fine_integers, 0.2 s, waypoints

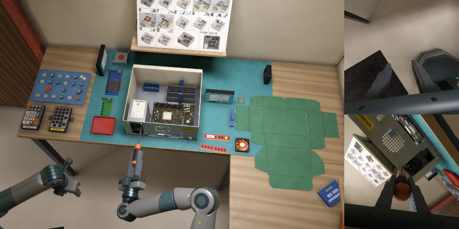R 691 52 1008, 100 1 -2, -2 77 -64, 29. L 500 318 962, 0 0 -100, -12 -99 0, 50. Base. Camera 206 -177 2401, 45 6 -89, 11 -99 -1
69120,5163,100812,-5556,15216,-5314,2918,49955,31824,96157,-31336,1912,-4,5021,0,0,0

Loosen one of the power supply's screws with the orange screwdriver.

69696,5245,100818,-4253,15528,-3905,2021,49945,31805,96156,-31408,1886,-40,5022,-68,6,0
